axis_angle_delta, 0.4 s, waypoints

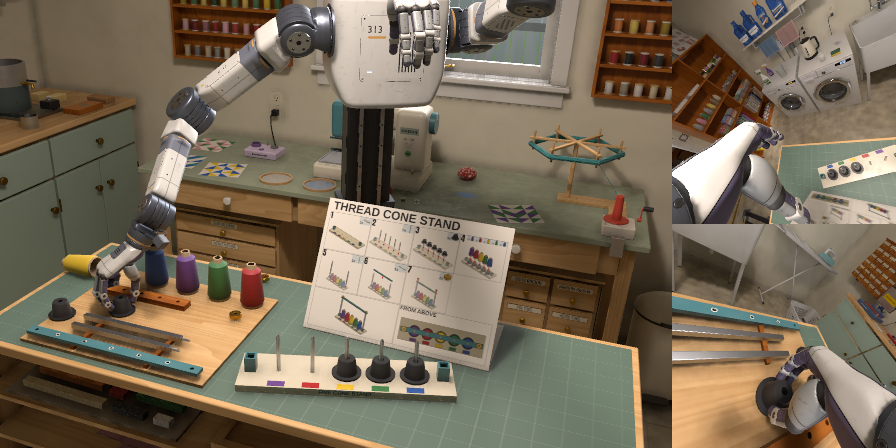R 314 -666 37, 0 0 -100, 34 -94 0, 34, tips 15 19 124, 24 68 126, 7 68 126, -10 41 66, -22 39 60. L 557 -96 634, 0 0 -100, -100 0 0, 96, tips 15 12 123, 21 -106 124, 4 -106 125, -13 -107 122, -28 -104 102. Base. Camera 1739 -423 840, -90 16 -40, 17 99 2

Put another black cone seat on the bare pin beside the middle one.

right position: 0.0 0.1 0.4; gripper: 1.6; thumb: 0.1 1.8 -0.3; index: -0.1 -0.9 -0.2; middle: -0.1 -0.5 -0.3; ring: 0.0 0.0 -0.2; little: 0.1 0.0 -0.2
left position: 0.0 0.0 0.0
base: 0.0 0.0 0.0
